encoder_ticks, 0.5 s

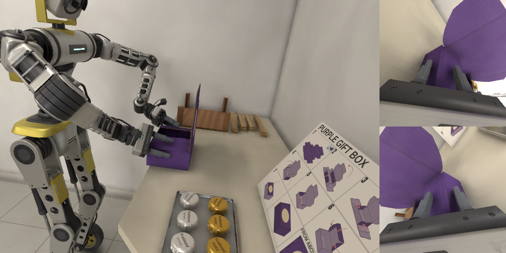R joints 75 37 -125 113 -26 -68 -17, 491 -103 921, 92 25 -31, -1 -76 -65, 50. L joints 74 41 -125 114 -28 -66 -17, 490 121 921, 92 -25 -31, 1 -76 65, 50. Torso joints 474. Base. Camera 617 -885 1311, -7 93 -35, 99 11 10
2900,2471,622,3336,1753,1273,1852,50,2892,2517,630,3346,1725,1302,1851,50,474,0,0,2048

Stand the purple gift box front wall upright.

3064,2468,601,3326,2151,1548,1547,53,3066,2509,597,3334,2139,1569,1535,50,474,0,0,2048
